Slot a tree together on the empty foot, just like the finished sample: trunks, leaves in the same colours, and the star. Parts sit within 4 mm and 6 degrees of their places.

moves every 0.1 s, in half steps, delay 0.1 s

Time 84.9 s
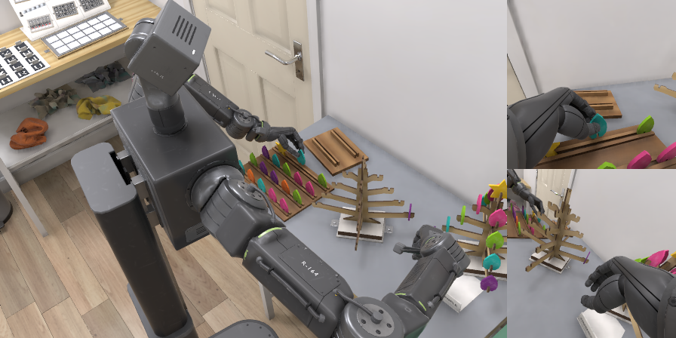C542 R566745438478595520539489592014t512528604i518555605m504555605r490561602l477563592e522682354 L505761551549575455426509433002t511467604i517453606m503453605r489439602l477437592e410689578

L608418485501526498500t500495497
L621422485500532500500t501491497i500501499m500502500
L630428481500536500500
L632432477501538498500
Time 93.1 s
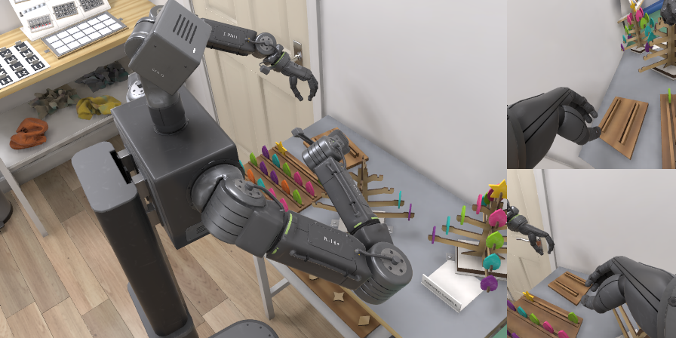C542 R519726512470578555580489559014t512528604i518555605m504555605r490561602l477563592e536713403 L511735583509597479401511510014t510472604i518445605m503446605r490439602l477437592e418665581

R400592531509516509500 L452498543
R407586530507514508500 L472498528
R416578530506512506500
R427566527504508505500
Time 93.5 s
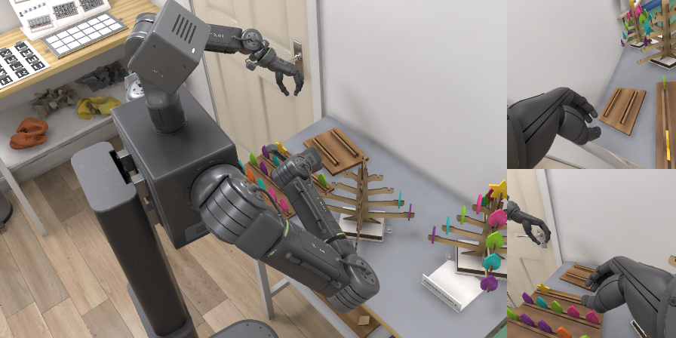C542 R503741517471573561585491552014t512528604i518555605m504555605r490561602l477563592e522729409 L502735590509598481401511510014t510472604i518445605m503446605r490439602l477437592e410668580

R439556526e445536527
R452544522e462524525
R465532520e474516523
R478520511
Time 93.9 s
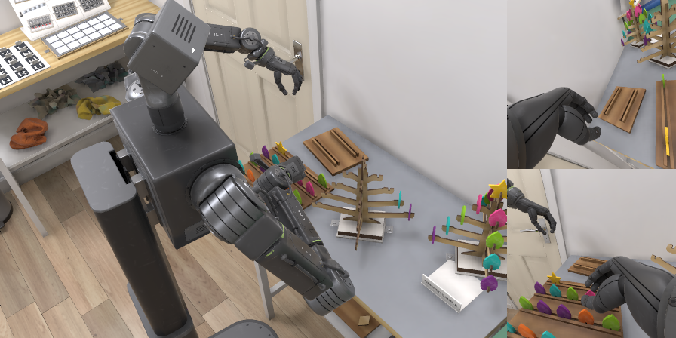C542 R493750522471572564587491549014t512528604i518555605m504555605r490561602l477563592e512736413 L501735591509598481401511510014t510472604i518445605m503446605r489439602l477437592e410668580

R488508505
hold
hold
hold
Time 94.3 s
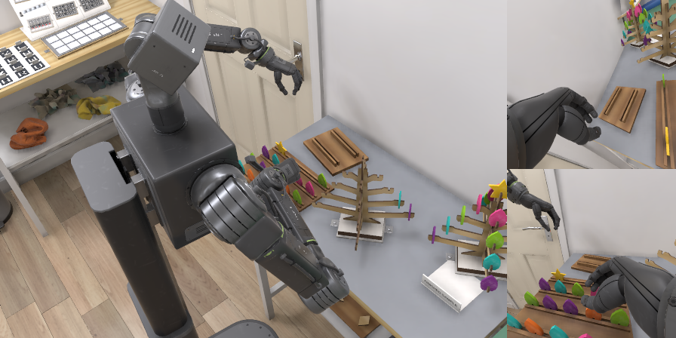C542 R490753524471571564587491549014t512528604i518555605m504555605r490561602l477563592e510737415 L502735591509598481401511510014t510472604i518445605m503446605r490439602l477437592e410668580

hold
hold
R502500496 L501498494
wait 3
R500498496
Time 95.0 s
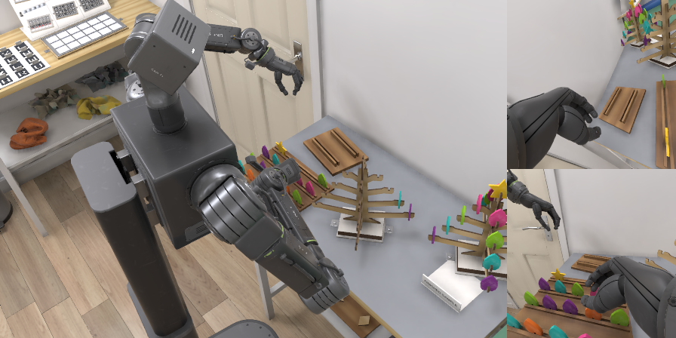C542 R490753524471571564587492549014t512528604i518555605m504555605r490561602l477563592e510737415 L502735591509598481401511510014t510472604i518445605m503446605r490439602l477437592e410668580

hold
hold
R494512508
R487526520
R480544533
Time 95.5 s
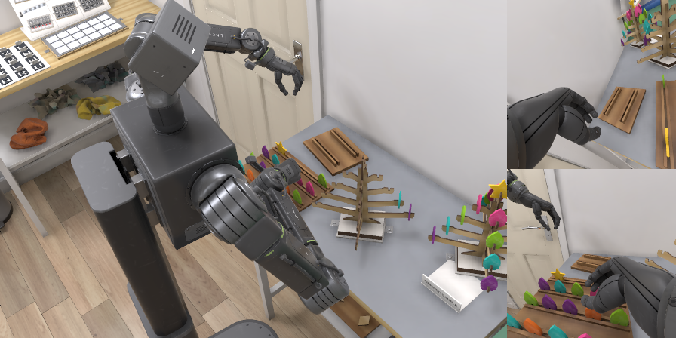C542 R490754524471572564587491549014t512528604i518555605m504555605r490561602l477563592e510737415 L502735591509598481401511510014t510472604i518445605m503446605r490439602l477437592e410668580

R478554538502502501500
R479558536e470510532
R482554529
R487546520
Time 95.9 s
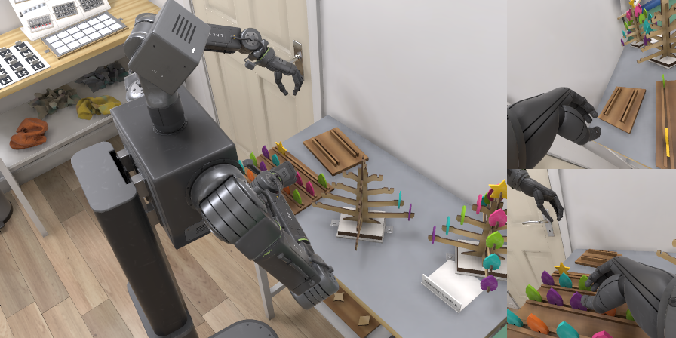C542 R487762531471571564587492548014t512528604i518555605m504555605r490561602l477563592e505740419 L502735591509598481401511510014t510472604i518445605m503446605r490439602l477437592e410668580

R493536512
hold
R497510501
hold
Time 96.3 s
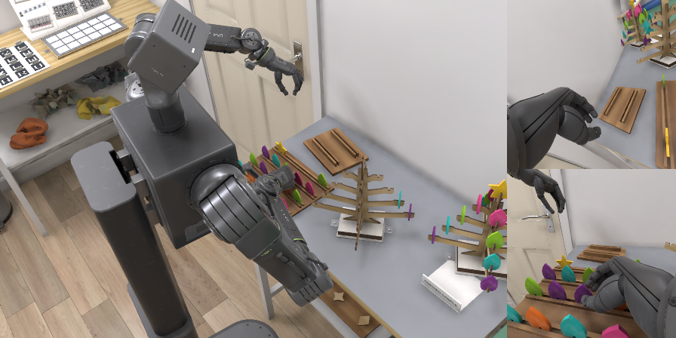C542 R486768533472571564587492548014t512528604i518555605m504555605r490561602l477563592e502740421 L502735591509598481401511510014t510472604i518445605m503446605r490439602l477437592e410668580

hold
hold
Rt501507500i500494500m500494500
Rm500493500
Ri500494500m500493500
